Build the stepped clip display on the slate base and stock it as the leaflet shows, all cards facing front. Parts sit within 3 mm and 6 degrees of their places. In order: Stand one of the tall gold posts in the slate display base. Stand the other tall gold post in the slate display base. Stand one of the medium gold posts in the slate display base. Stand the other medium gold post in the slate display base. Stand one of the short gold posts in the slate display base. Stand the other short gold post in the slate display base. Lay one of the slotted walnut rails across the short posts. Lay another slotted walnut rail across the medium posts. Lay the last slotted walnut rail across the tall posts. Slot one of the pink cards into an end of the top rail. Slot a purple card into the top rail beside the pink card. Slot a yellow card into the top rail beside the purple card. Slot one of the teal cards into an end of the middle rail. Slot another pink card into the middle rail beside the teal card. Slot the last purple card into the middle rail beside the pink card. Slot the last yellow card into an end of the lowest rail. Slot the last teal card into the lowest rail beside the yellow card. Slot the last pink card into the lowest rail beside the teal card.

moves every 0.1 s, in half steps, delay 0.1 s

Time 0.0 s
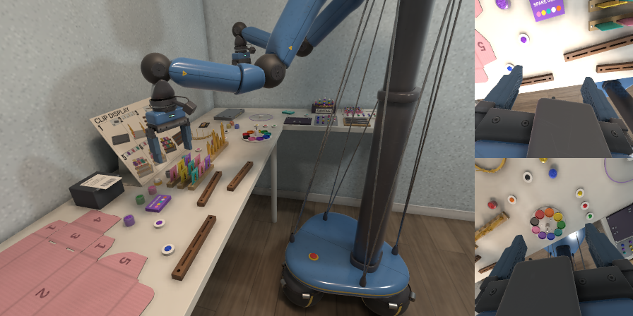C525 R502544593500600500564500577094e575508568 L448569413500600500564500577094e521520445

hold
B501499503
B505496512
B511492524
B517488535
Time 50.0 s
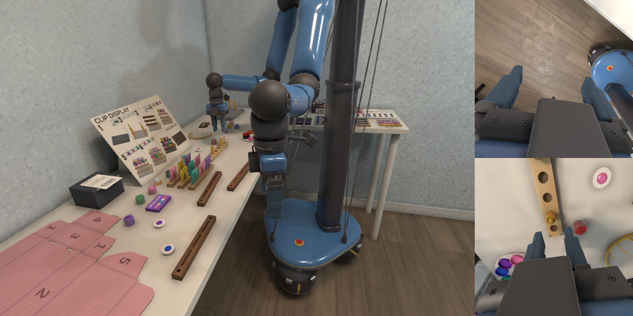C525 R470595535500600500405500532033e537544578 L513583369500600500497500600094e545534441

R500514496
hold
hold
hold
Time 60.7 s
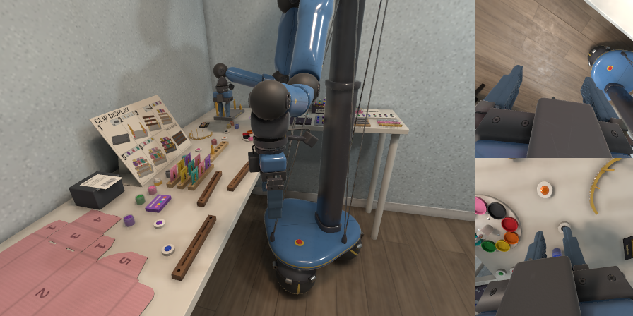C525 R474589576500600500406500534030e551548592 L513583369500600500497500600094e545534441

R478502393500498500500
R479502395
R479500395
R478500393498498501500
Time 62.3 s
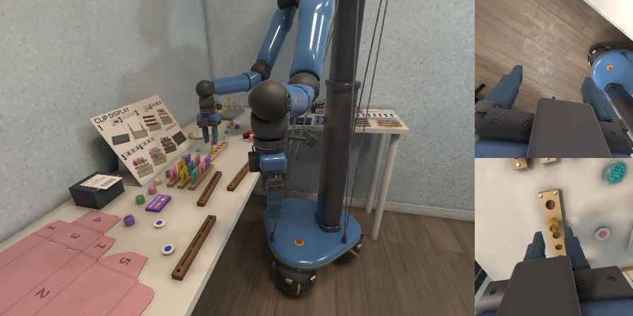C525 R462598510500600500405500531033e523533561 L513583369500600500497500600094e545534441

R498516501
R499534503500500500497
R501540502
R500538500
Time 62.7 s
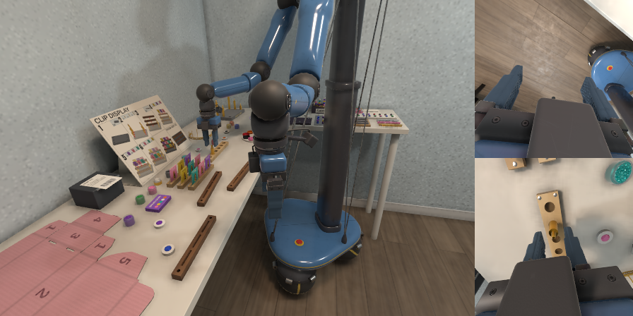C525 R462603510500600500405500531032e523533561 L513583369500600500497500600094e545534441

R500534500500500500497
R500528500
R500516500
hold
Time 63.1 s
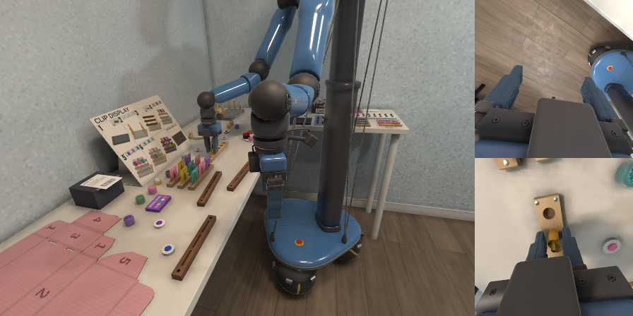C525 R462610510500600500405500531027e521531560 L513583369500600500497500600094e545534441

hold
R503498501500500500480
hold
R500500500
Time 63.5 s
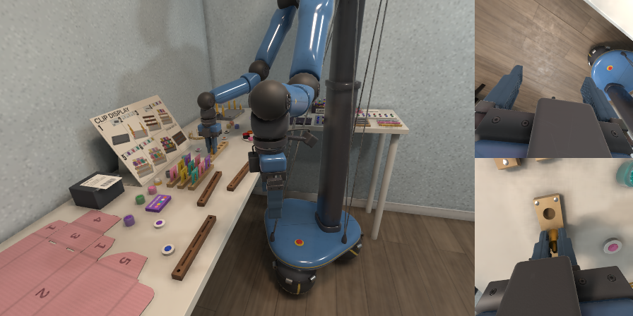C525 R462611510500600500405500531015e521531560 L513583369500600500497500600094e545534441

hold
hold
hold
R501470502
R500438506
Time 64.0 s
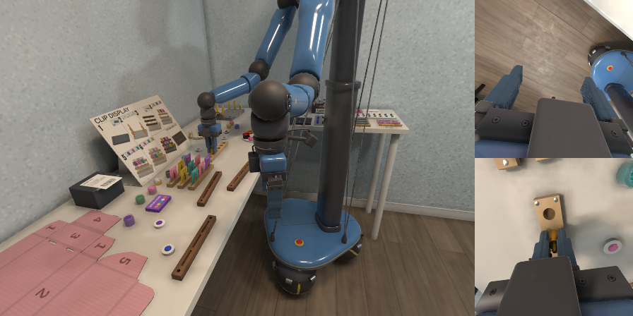C525 R462610510500600500405500531015e521531559 L513583369500600500497500600094e545534441

R502420523
R506416543499502498500
R509424563
R509438580502502499500
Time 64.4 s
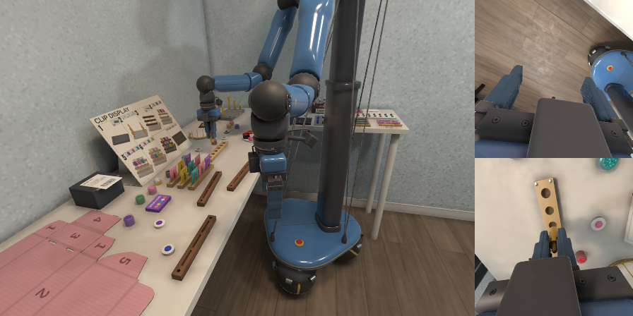C525 R463592516500600499405500532015e525535565 L513583369500600500497500600094e545534441

R510462593502502499500
R511482601
R512494603502502499500
R512500603
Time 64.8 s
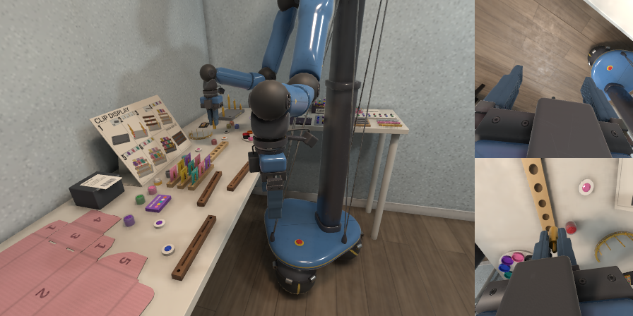C525 R465585537500600499406500533015e532541575 L513583369500600500497500600094e545534441

R512500603500502500500
R512500603500502500500
R512500603502502499500
R512500603502502499500
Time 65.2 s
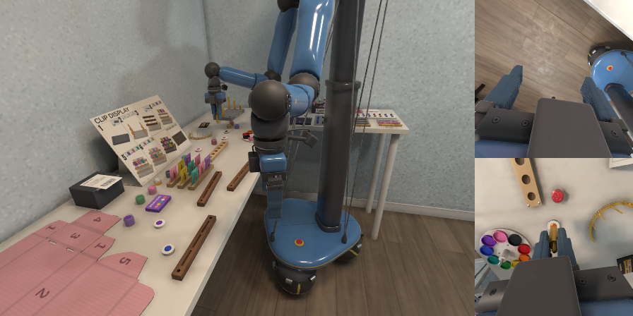C525 R467585560500600499406500534015e540545585 L513583369500600500497500600094e545534441

R512500603
R512500603502502499500
R510500603
R512500603
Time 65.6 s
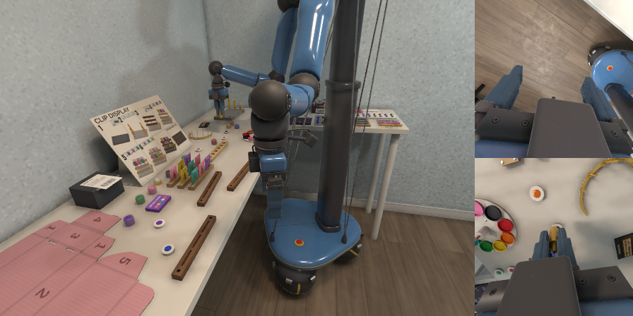C525 R470585583500600499407501536015e546547591 L513583369500600500497500600094e545534441

R511500601501502502500
R509500602
R510500603502502499500
R510500603
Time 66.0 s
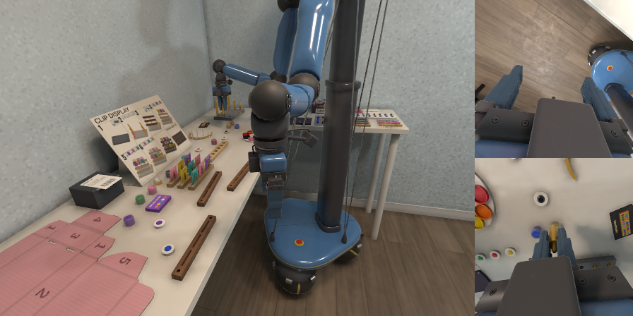C525 R472585605500600499407500537015e549547595 L513583369500600500497500600094e545534441

R510500603502502499500
R510500603
R510500603503502501500
R509504602
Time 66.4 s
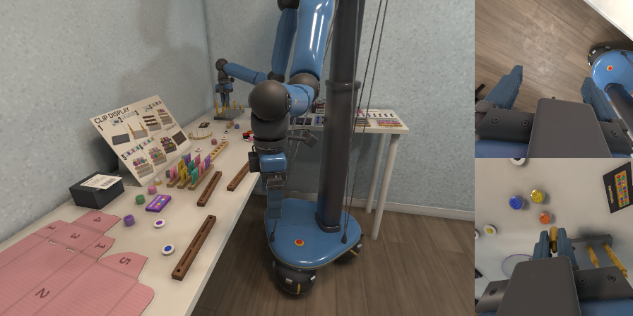C525 R474585628500600499407500538015e547547599 L513583369500600500497500600094e545534441

R510518599500502500500
R508534593500504500500
R506554577
R505566558
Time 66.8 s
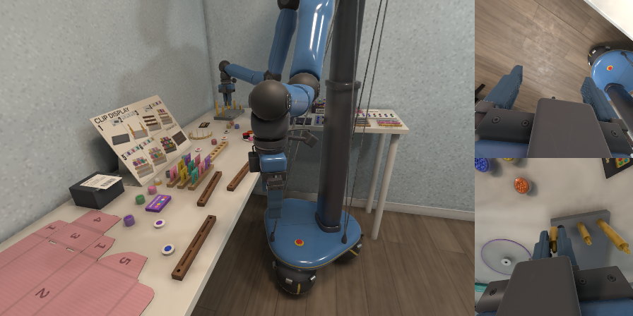C525 R477591649500600499408500540015e543546606 L513583369500600500497500600094e545534441

R504562533
R499548513
R499526503
hold
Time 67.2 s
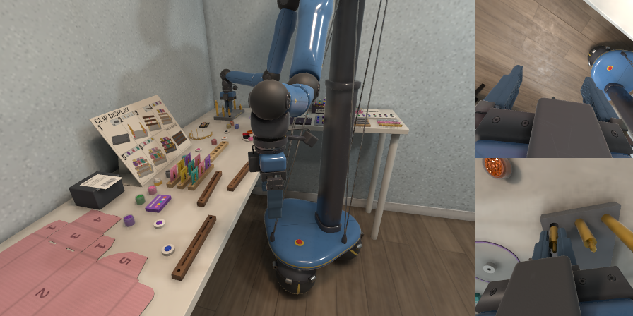C525 R477603655500600499408500540015e542545609 L513583369500600500497500600094e545534441

hold
hold
R500500500
R500504500
R498510501
